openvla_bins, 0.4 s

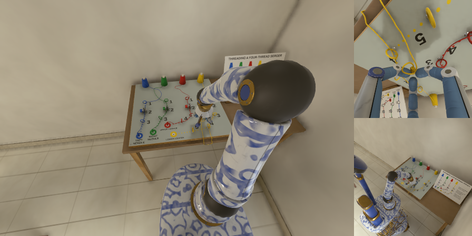R 157 -9 760, 16 31 94, -57 -74 34, 11, tips 0 -14 133, 12 7 132, -10 6 131. Base. Head -6 51. Camera 1427, 0 -62 -78

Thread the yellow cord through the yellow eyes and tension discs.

134 119 148 152 117 97 14 128 128 128 128 128 128 128 128 128 128 128 128 128 128
